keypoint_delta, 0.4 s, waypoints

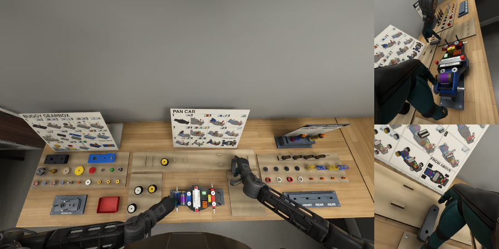R 296 854 61, 0 100 0, 16 0 99, 69, tips 15 -11 123, 15 103 124, 6 43 74, -10 40 66. L -93 775 -136, 0 100 0, -82 0 -58, 37, tips 15 -11 124, 15 -83 125, 6 -44 74, -10 -40 66. Base. Head 0 69. Camera 886, 0 93 36, 100 0 0

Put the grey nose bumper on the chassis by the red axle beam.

R500515500500500504498500496t500501500i500499500m500500499r500500500 L500500500t500500500i500500500m500500500r500500500 E499500
